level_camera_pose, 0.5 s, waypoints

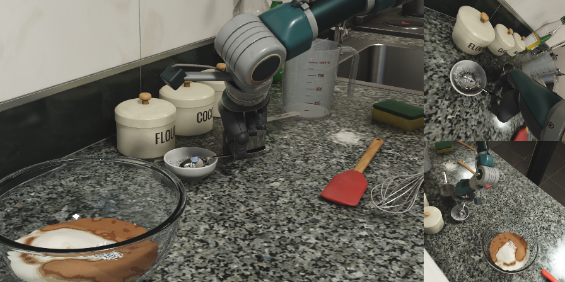R 49 360 804, 13 99 0, -13 1 99, 0, tips 18 37 106, 19 53 107, 7 44 66, -10 41 59, -22 41 53. Camera 391, 1 38 92, 100 -2 0
R512590451513599500487501599000t500500500i500500500m500500500r500500500l500500500

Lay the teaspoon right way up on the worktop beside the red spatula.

R512586450476594477480518596000t500506497i501494498m500500498r500502497l500501498
